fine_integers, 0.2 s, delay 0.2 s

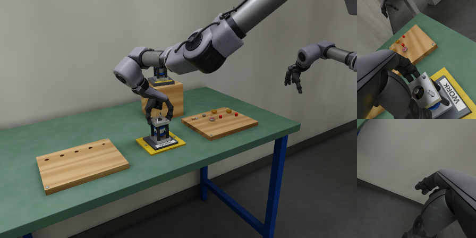R 612 -204 945, 4 -22 -97, 99 -12 7, 96, tips 15 -12 123, 26 105 124, 5 106 125, -16 106 122, -40 102 103. L 427 531 952, 1 1 -100, -25 97 1, 62, tips 15 -8 124, 24 -85 125, 5 -85 125, -12 -43 56, -28 -40 51. Base. Camera -519 720 1365, 88 -25 -40, -28 -96 -3
61197,-20360,94534,22065,19464,-1646,9600,1502,-1204,12307,2592,10541,12444,500,10633,12533,-1610,10617,12174,-3972,10202,10319,42688,53117,95183,-3954,31082,97,6189,1491,-791,12426,2395,-8484,12531,500,-8475,12521,-1174,-4270,5643,-2766,-3980,5146,0,0,0

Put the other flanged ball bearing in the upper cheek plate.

61196,-20355,94535,22065,19465,-1647,9600,1499,-1201,12307,2592,10539,12445,500,10631,12533,-1610,10615,12175,-3972,10200,10320,42694,53116,96087,-3955,31082,95,6628,1492,-550,12424,2370,-8723,12528,500,-8717,12524,-1161,-4069,6453,-2750,-3821,5806,1,3,0
